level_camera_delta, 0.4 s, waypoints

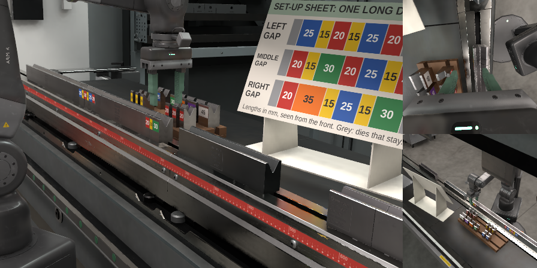R -75 226 1173, 0 100 0, -83 0 -56, 55. Base. Camera 339, 1 25 97, 100 -3 0

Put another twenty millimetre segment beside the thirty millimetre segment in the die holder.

R511500612500500500500 B500500500
